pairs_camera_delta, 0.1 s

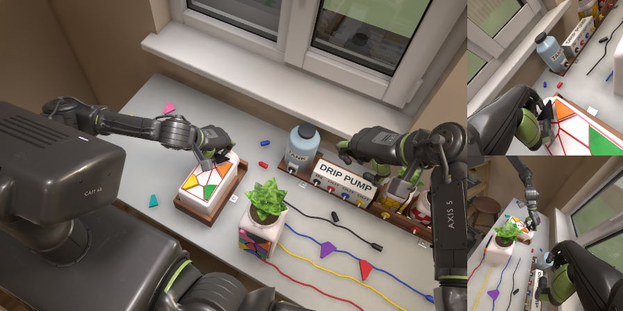R 250 32 758, 0 51 86, -68 -63 37, 17, tips 17 24 107, 17 70 108, 6 44 74, -10 40 66, -21 39 59. L -44 8 1062, 0 52 86, -80 51 -31, 10, tips 17 -28 107, 18 -64 108, 6 -43 68, -10 -41 61, -22 -40 55. Base. Camera 1032, 0 -51 -86

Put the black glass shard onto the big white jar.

R: position x=+0 y=+0 z=+0 grip=+1 thumb thumb_x=+0 thumb_y=+0 thumb_z=+0 middle middle_x=+0 middle_y=+0 middle_z=+0 ring ring_x=+0 ring_y=+0 ring_z=+0 little little_x=+0 little_y=+0 little_z=+0 | L: position x=+0 y=+3 z=+5 rotation rx=-0.1 ry=+0.1 rz=+0.0 grip=-2 thumb thumb_x=+0 thumb_y=+0 thumb_z=+0 index index_x=+0 index_y=+3 index_z=-1 middle middle_x=+0 middle_y=+0 middle_z=+1 ring ring_x=+0 ring_y=+0 ring_z=+0 little little_x=+0 little_y=+0 little_z=+0 | base forward=+0 left=+0 turn_left=+0.0
